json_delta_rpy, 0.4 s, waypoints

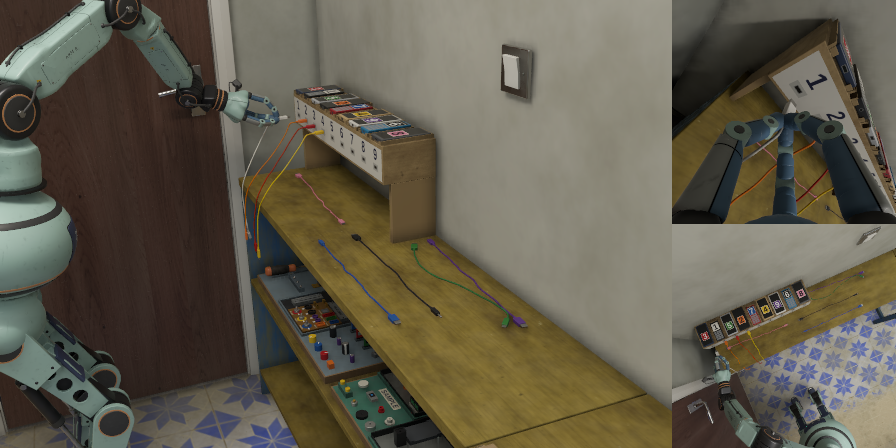R 682 286 939, 90 -13 -41, 6 -91 41, 0, tips 0 -7 147, 6 3 145, -7 6 147. Base. Camera -38 -1739 1460, 38 85 -37, 90 -42 -5

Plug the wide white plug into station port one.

{"arm": {"position": {"x": 11.0, "y": -0.4, "z": -1.6}, "rotation": {"roll": 0.1, "pitch": -0.1, "yaw": 0.1}, "thumb": {"thumb_x": 0.0, "thumb_y": 7.0, "thumb_z": -3.6}, "index": {"index_x": -5.1, "index_y": -2.1, "index_z": -2.9}, "middle": {"middle_x": 8.1, "middle_y": -6.3, "middle_z": -5.0}}, "base": {"forward": -0.2, "left": 0.4, "turn_left": 0.0}}
